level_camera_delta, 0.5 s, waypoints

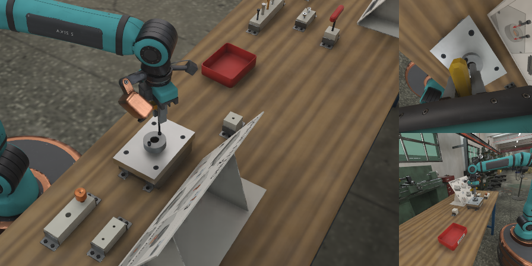R -84 893 891, 0 100 0, 54 0 -84, 17. Camera 1041, 1 73 68, 100 -2 0

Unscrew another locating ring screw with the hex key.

R497501501500382500483
